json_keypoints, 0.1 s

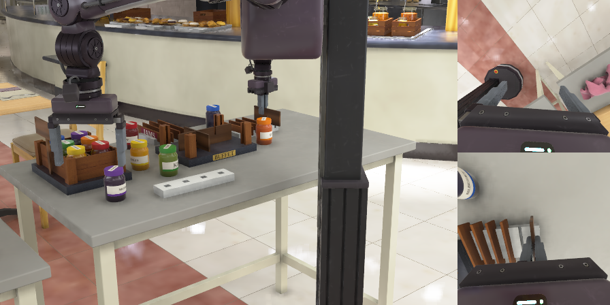R 110 -740 65, 0 0 -100, -72 -69 0, 5. L 400 421 245, 0 0 -100, 100 -2 0, 110. Base. Camera 45 1484 586, 8 -95 -29, -100 -8 -2
{"right": {"points": [109.8, -740.1, 185.1, 118.9, -731.4, 65.1, 101.0, -748.6, 65.0]}, "left": {"points": [400.6, 420.5, 364.7, 465.5, 419.4, 244.6, 335.5, 421.8, 244.8]}, "base": [0.0, 0.0, 0.000]}

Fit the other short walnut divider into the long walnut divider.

{"right": {"points": [110.3, -738.8, 227.8, 117.4, -731.5, 107.8, 103.0, -745.4, 107.8]}, "left": {"points": [400.7, 420.9, 364.6, 465.5, 419.5, 244.6, 335.5, 421.9, 244.7]}}
